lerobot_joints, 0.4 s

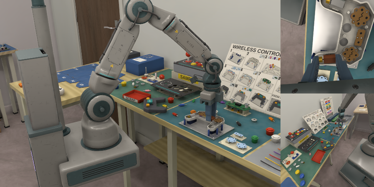R joints 2 24 -18 112 10 45 38, 498 -134 79, 1 0 -100, 90 44 0, 33. Torso joints 439. Base. Camera -228 -1049 649, 38 85 -37, 90 -43 -5
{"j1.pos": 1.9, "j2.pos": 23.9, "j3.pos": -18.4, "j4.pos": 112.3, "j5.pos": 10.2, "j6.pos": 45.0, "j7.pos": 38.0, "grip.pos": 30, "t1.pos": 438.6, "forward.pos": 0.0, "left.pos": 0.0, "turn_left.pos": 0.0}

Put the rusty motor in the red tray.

{"j1.pos": -5.2, "j2.pos": 19.6, "j3.pos": -15.5, "j4.pos": 118.3, "j5.pos": 7.3, "j6.pos": 42.7, "j7.pos": 39.5, "grip.pos": 18, "t1.pos": 438.6, "forward.pos": -0.1, "left.pos": 0.0, "turn_left.pos": 0.0}
